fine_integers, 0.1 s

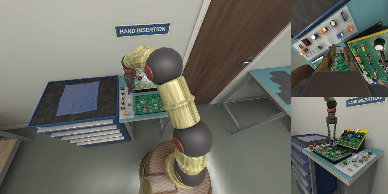R 612 256 96, 0 0 -100, 90 -43 0, 28. Camera 50 189 821, 55 -4 -84, -8 -100 0
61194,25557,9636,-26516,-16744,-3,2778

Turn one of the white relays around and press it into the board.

60721,23120,9647,-29296,-11404,84,1700
